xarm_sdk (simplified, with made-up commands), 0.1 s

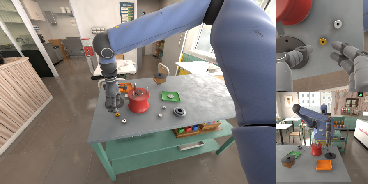R 588 73 932, 1 0 -100, -96 27 -1, 43, tips 0 -34 176, 15 32 178, -15 32 178. Camera 144 -14 1336, 82 -10 -57, -12 -99 0
arm.set_servo_cartesian([588.2, 73.3, 931.7, -179.7, 0.3, -105.4])
arm.set_gripper_position(241)
arm.move_thumb(0.0, -33.5, 176.2)
arm.move_index(15.2, 32.2, 177.9)
arm.move_middle(-15.2, 32.3, 178.0)

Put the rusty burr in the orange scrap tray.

arm.set_servo_cartesian([589.9, 71.3, 980.8, -180.2, 0.3, -103.4])
arm.set_gripper_position(348)
arm.move_thumb(0.0, -42.4, 176.9)
arm.move_index(15.2, 41.1, 177.9)
arm.move_middle(-15.2, 41.7, 178.0)
